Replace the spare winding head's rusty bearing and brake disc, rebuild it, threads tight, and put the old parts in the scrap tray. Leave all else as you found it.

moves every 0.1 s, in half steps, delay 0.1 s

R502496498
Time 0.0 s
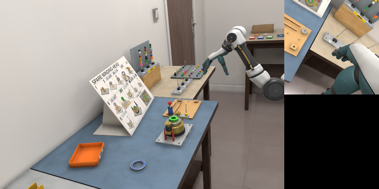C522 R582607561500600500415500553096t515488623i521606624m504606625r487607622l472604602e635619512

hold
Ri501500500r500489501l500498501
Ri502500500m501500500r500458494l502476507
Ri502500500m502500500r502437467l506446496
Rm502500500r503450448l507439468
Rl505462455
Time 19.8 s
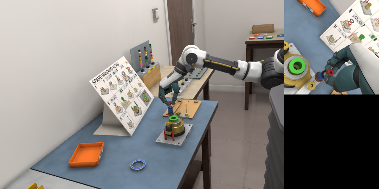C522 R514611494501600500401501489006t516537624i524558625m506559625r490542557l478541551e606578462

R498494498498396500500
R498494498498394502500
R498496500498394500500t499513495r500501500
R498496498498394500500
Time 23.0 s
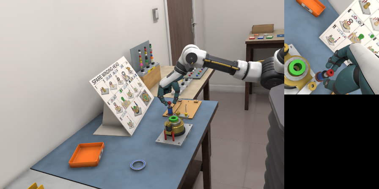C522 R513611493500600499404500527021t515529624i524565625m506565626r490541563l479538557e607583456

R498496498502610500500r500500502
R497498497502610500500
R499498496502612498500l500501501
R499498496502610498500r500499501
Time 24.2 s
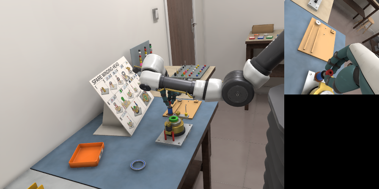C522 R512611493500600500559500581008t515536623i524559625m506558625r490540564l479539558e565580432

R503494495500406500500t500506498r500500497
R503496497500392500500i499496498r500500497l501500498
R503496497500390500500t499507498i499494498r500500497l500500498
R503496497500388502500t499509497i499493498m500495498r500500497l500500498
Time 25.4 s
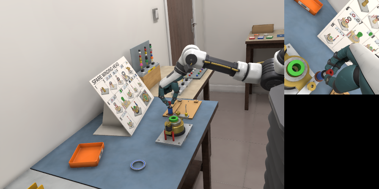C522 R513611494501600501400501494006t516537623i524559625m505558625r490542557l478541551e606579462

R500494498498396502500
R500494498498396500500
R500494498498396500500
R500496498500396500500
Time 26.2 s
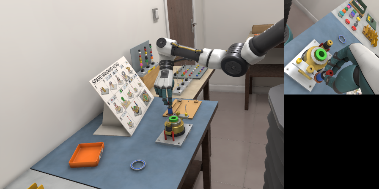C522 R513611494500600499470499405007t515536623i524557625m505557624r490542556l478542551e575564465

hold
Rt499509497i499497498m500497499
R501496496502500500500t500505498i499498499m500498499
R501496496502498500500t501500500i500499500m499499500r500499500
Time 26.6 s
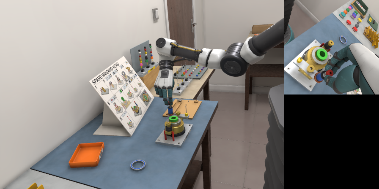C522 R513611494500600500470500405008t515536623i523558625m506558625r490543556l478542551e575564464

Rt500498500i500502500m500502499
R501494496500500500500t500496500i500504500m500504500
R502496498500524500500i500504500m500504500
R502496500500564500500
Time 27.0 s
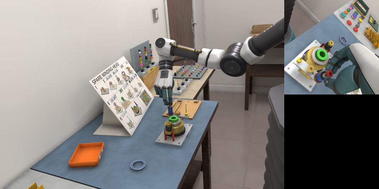C522 R513610494500600500465500406015t515531624i524561625m506561624r490542556l478542551e576565465

R506498499500592500500i500502500m500502500r500500501l500499501
R505496497500602500500t500499500i500502500m500502500r500498503l501497503
R505496495500606500500t500498501m500502501r500499506l501498505
R501496494500606502500i500502501r500499504l501499503
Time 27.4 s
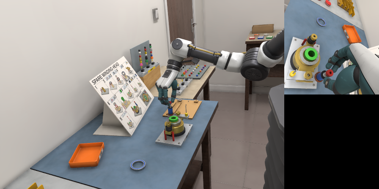C522 R514610494501600500413501450019t515530624i524564625m506564625r490540559l478540554e599574466

R499498494500604502500l500501504
R499498494500604502500m501501500r500500502l500500504
R499498496500604500500
R499498496500608500500r500500502l501499502
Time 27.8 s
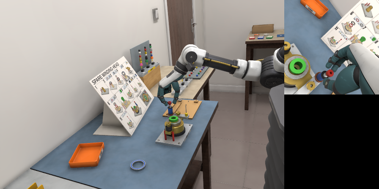C522 R513610493500600499402500521021t515529624i524565626m506565625r490540563l478540558e607582457

R500498498502612500500r500500502
R500498498502612498500r500500502
R497498497502610498500r500500502
R497498497502610498500
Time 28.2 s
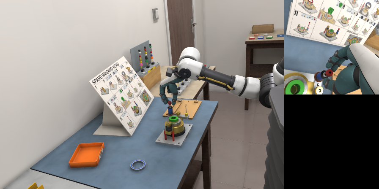C522 R513610493499600499446500584022t515529624i524565626m507565625r490540565l479539559e594590438

R499498496500610498500t500505500i500493500m500495500r500500501
R499498496500610498500
R500498498499610496500t500505500i500494499m500495500
R497498497499612496500t500501500m500499500
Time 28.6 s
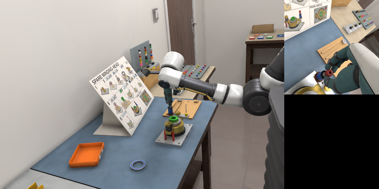C522 R513611493499600499521501598012t515533624i524559626m507561626r490540566l479539559e575586430

R499496496501600496500t501504499i499496499m499498499r500500499
R501496496502562498500t501510496i499494498m499496497r500500497l500500498
R503496495500510500500t501514495i498492497m499493496
R503496495498454500500m500494497r500500497l501500497
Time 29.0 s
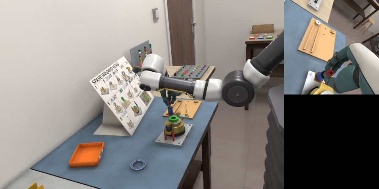C522 R512611493500600500561500579007t515537623i524558625m506560624r490540563l479539558e565579432

R505494497500414500500i498492497m500494498r500500497
R505494497500392500500l501501498
R503494497502388500500r500500497l500500498
R502494498502388502500l500500498
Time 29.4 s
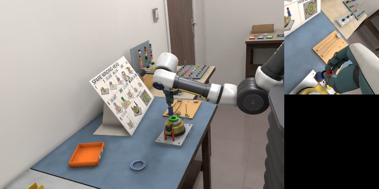C522 R513611493500600499499501600007t515537623i523558625m506559624r490540560l479540555e579588431

R502494498500388502500r500501497l500500498
R502494500500388502500
R502494500500388502500r500501498l500501498
R502494498500388502500
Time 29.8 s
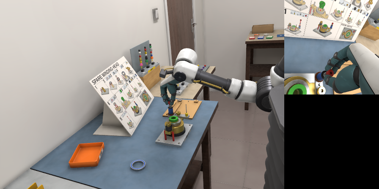C522 R513611493501600499429501570007t516536623i523557625m506558624r490541558l479540553e598589443

R500494498500388502500
R500494498500390502500t500512496r499501499l500501499
R500494498498392502500
R500494498498392502500
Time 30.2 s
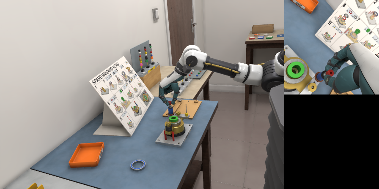C522 R514611493501600500400501501007t516536623i523557625m506558624r490542556l478541551e607580461

R500494498498394502500r500502499
R498494498500394502500
R498494498500396502500
R498494498500394502500
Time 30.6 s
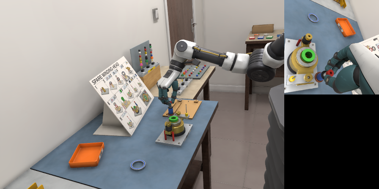C522 R514611494501600501426501433007t516536623i523557625m506558624r490543556l478541551e593572466

R498494498498396500500
R497494497498424500500
R499494496500464500500t499512496m500496499
hold
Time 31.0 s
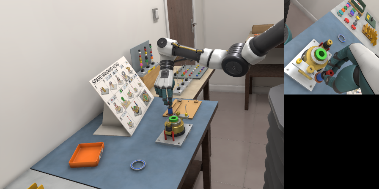C522 R513611494500600499470499405007t515536624i523557625m506558624r490543556l478541551e575564465

Rt499511496i499493498l500501500
Rt499507498i500495499m500497499
Rt500505499i500497499m500498499
R501494496500498500500t500501500i500500499m500499500l500499500
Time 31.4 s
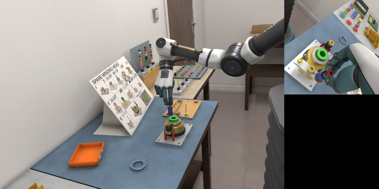C522 R513611494500600500470500405008t514535624i524556625m506559625r490544556l478542551e575565465

Rt501499500i499502500m500501500
R502496498500500500500t500497500i500504500m500504500
R502496498500514500500t500497499i500505500m500505499
R502496498502552500500i500504500m500504500
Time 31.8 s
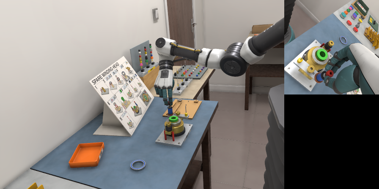C522 R513610494500600500467500405014t514532624i524560625m506562625r490544556l477541551e575565465

R503498497502586500500t500498500i500503500r500499502l501500501
R505498497500602500500t501498501i500502501r500497504l501498505
R503496495498604502500i500502500r500497506l501499504
R501496494498606502500t501499500r500497504l501498504
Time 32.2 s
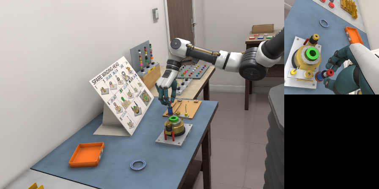C522 R513610494501600500416501445020t515530624i524564625m506564625r490541560l478540555e597573466

R501496494500606502500t500499500i500501500r500500505l501500504
R499496496500604500500r500500504l501500504
R499498496500606500500l500500503
R497498497500608500500r500500502
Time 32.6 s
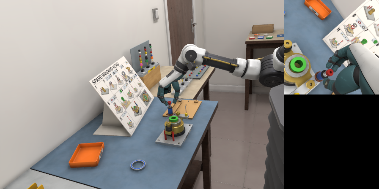C522 R513610493500600499401500517021t515529624i524565625m506564625r490540565l479539559e607582458

R499498496502610500500
R499498496502610500500
R499498496502612498500
R497498497500610498500
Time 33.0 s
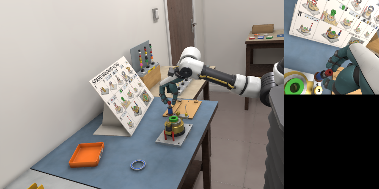C522 R513610493499600500441500581021t515529624i524565625m506564625r490540566l478539560e595590439

R497498497500612498500t500503500i500496500m500497500
R497500497499610496500t500505500i500495500m500495500
R497498497499610496500i500495500
R500498498501610496500t500504500i500496500m500496500
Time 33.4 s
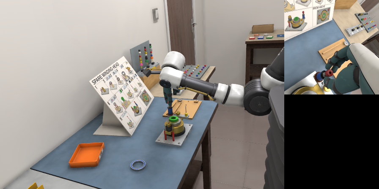C522 R513610493499600499516501599013t515533624i524560625m506560625r490540566l478539560e576586430

R500496498502608498500t500501500i500499500m500499500
R501496496500576498500t501505499i499497499m500498499r500500499l501500499
R501494496500528498500t502511496i499495498m500495497r500500497l501500497
R503496497500470500500t502514495i499493497m500493496
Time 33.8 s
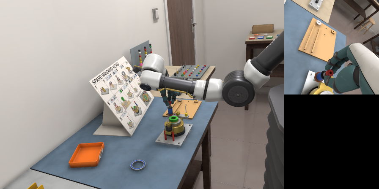C522 R512611493500600500563500578009t515535624i523559625m506559625r490540565l479539558e564578432

R503496497500424500500r500500497l501500497
R505494497500398500500i499493498m500493498r500500497l501500497
R503494497500390502500t500512496
R502494498500388502500t499512496i498492498r500500497l500500498
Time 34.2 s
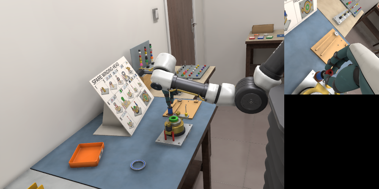C522 R513611493500600499504501600007t517537623i524559625m506558625r490540561l479539555e578588431

R502496498500390502500i498492497l500500498
R502496498500390502500r500501497
R502494498500390502500
R502494498500390502500l500501499
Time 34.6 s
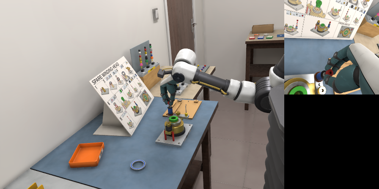C522 R513611493500600500433500574007t517536624i524558625m506557625r491540558l479539553e597590441

R502496498500390500500
R502496498498392500500t498512496r499501499l500501499
R502496498498394500500
R502494498498396500500
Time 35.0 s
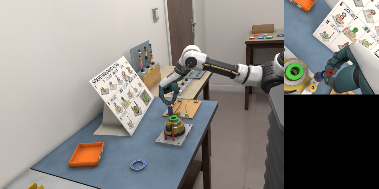C522 R513611493501600501400501506007t516536624i524558625m506558625r490541557l479540552e607581459

R500494498498396500500i499493498r500501499l500501499
R500494498496396501500
R500494498498394502500
R500496498498394502500
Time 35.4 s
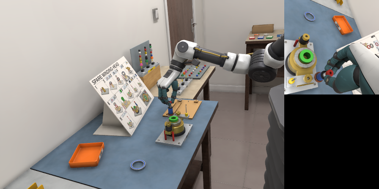C522 R513611494500600500423500437007t515536624i524557625m506558625r490542556l478541551e595572466

R500496498500396500500
R499494496500414500500
R499494496500454500500
hold
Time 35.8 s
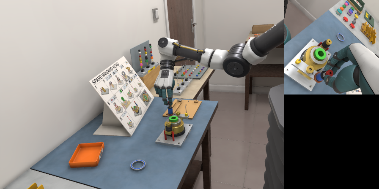C522 R513610494499600499469499405007t515536624i524557625m506557625r490542556l478541551e575565465

R505496497502498500500
Rt499509497i499497499m500497498r500501499l500501500
hold
Rm500496498r500501500
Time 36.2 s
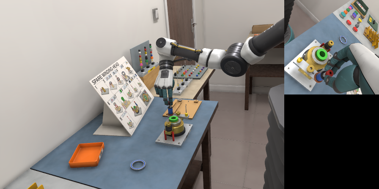C522 R513610494499600500470500405007t515535624i524557625m506558625r490543555l478542551e575565465

Rt499507498i499497499m500497499
Rt500503499i500499499m500499499
R502494498500498500500t500499500i500501500m500501500
Rt500497500i500503500m500503500
R502496498500506500500t500495500i500505500m500505500
R502498498502540500500
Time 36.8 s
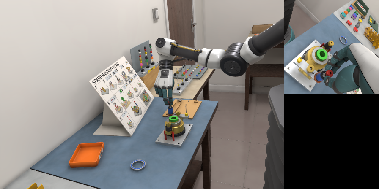C522 R513610494500600500470500404012t515533624i524560625m506560625r490543556l478542551e575565465

R504498499502578500500t500498500i500504500m500503500r500499501l500499501
R506496499500600500500t500499500m500502500r500498504l501497503
R505494495498606500500l500499503
R503496493498606502500r500497504l501499505
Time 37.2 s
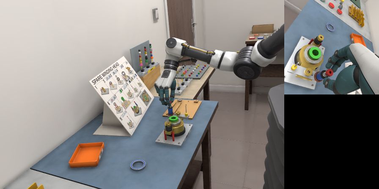C522 R513610494501600500425501434020t515530624i524564625m506564625r490541558l478540553e596573467

R501496494500606502500t500499500r500499506l501499504
R499496494500606502500l500500503
R497496495500604500500l500500502
R499498496500606500500r500500502l500500502
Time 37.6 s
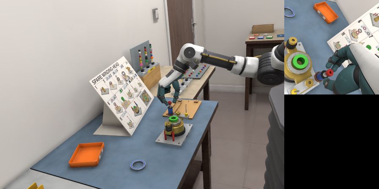C522 R513610493500600500400500503021t515529624i524564625m506565625r490540565l478540557e607581459

R500498498502608500500
R500498498502612500500
R499498496502610498500
R499500496500612498500
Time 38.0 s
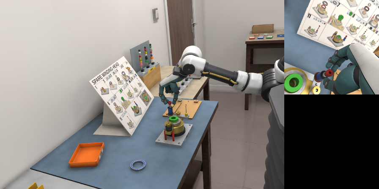C522 R513610493499600499430500572021t515529624i524564625m506565625r490540566l478539559e596590440

R497498497502610498500
R498498498502610498500t500504500i500496500m500496500
R499498496499612496500
R499498496499612496500i500496500m500496500
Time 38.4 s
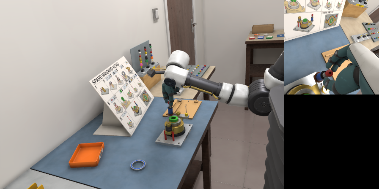C522 R513610493499600500501500600017t515531624i524563625m506563625r490540566l478539559e577587430

R499496496500610498500t500503500i500496500m500496500
R500494498502588498500t500503500
R502494498502544498500t500503500i500501500m500501500
R503496495500488498500t501504499i499498499m500498499r500500499
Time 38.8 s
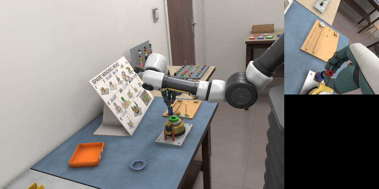C522 R512610493500600500563500577011t515534624i524559625m506560626r490540566l478539559e564578432

R503496495498434500500t501509497i499495498m500495497r500500497l501500498
R503496497500402500500t501513495i499492497m499492496
R503496497500392502500r500500497l501500497
R504496499502388502500t500512496m499493498r500500497
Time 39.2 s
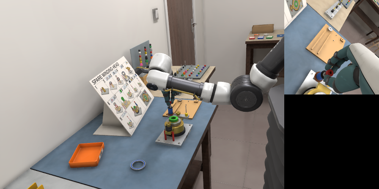C522 R513611493500600499521501598007t516536623i524558625m506559624r490540563l479539557e577587430

R502494500502390502500m500494498r500500497l500500498
R502494500500390500500t499511496r500500497l500500498
R502494500500388500500r500500497l500500498
R502494500500388502500
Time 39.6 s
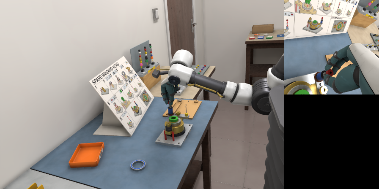C522 R513611493501600499446501584007t517536623i524558624m506558624r490540560l479540555e595590440

R502494500500390502500t498512496m500495498r500501498l500501498
R500494498498390502500
R500496498498394502500
R500494500498394500500r499501499l500501499
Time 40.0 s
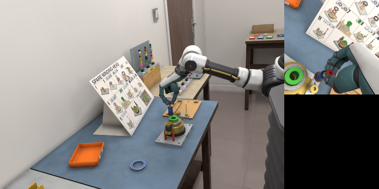C522 R513611493501600500402500522006t516536623i524558624m506558625r491540558l479540552e607581458

R500494500498394500500
R500496498498394500500
R500494498498394502500t498511496r500501499l500501499
R498494498498396502500
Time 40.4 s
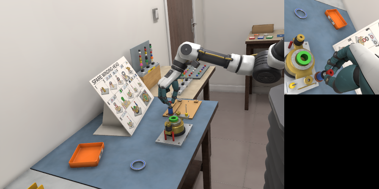C522 R513611494501600501414501449006t516537623i524557624m506558625r490541557l478541552e597573466

R498496498500396500500
R498494498500404500500r500502499
R499492496500440500500
R501490496500476500500
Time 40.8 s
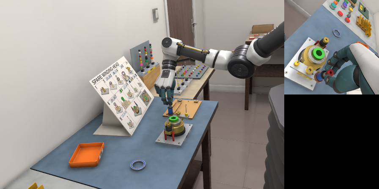C522 R513610494499600500466500406007t516536623i524557624m506558625r490543556l478542551e575565465

R503490497
R503488497
hold
R502490498
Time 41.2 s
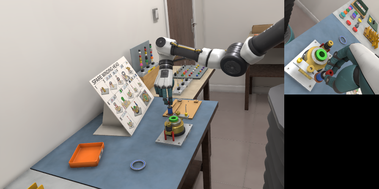C522 R513610494500600500470500405007t515537623i524557624m506558625r490543555l478542551e575565465

hold
hold
hold
R502490498
R503488497
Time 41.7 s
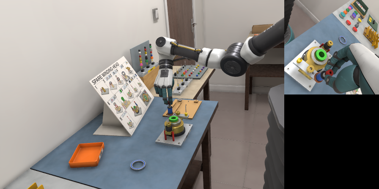C522 R513609494500600500470500405007t515537623i524558624m506559625r490543555l478542551e575564465

R503488497
hold
hold
R502476498
R499462496
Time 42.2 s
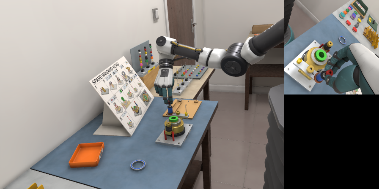C522 R513609494500600500470500405007t514537623i524558624m506559625r490543555l478542551e575564465

R495454485500506500500m500493496
R491468467500514498500t503505499i499498500m500497499
R479496445500524500500i499498500
R474516440500524500500t501492503i500505502m500503502r500497511l501497509
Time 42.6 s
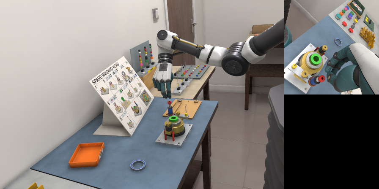C522 R511602490500600500464500407000t515545621i523553623m506554623r490543555l478542551e578567464

R485514460498516500500t500492503i501504502m500504502r500496508l501496506
Rr500498508l501498506
Rr500500502l500500502
R502496498t500496501i500503500m500503501r500500502
